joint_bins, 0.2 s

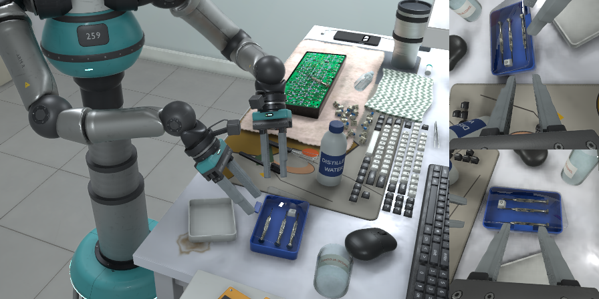R joints 44 -9 -65 74 -151 59 11, 428 260 66, 36 56 -74, 84 -54 0, 44. L joints -26 39 24 124 -131 68 -33, 348 342 62, 59 -11 -80, -52 -81 -27, 26. Torso joints 282. Camera 1176 -11 741, -79 23 -57, 27 96 0

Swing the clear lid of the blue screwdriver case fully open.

128 128 128 128 128 128 127 140 128 128 128 128 128 128 128 83 128
